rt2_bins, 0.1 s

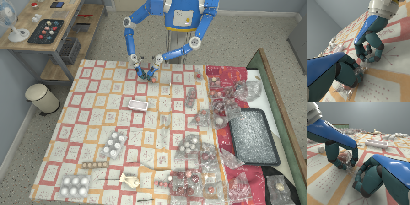R 439 -307 757, -1 61 -79, 100 1 0, 0, tips 18 39 106, 19 51 109, 7 45 63. L 453 -258 770, 0 0 -100, -77 63 0, 0, tips 16 -45 118, 20 -59 122, 4 -60 122. Base. Camera 1497 -142 2072, -51 -4 -86, -7 100 -1

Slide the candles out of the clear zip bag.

0 127 127 128 128 128 128 255 128 128 128 128 128 128 128 128 128 128 128 128 128 128 128 255 128 131 130 128 126 129 128 127 128 128 128 128
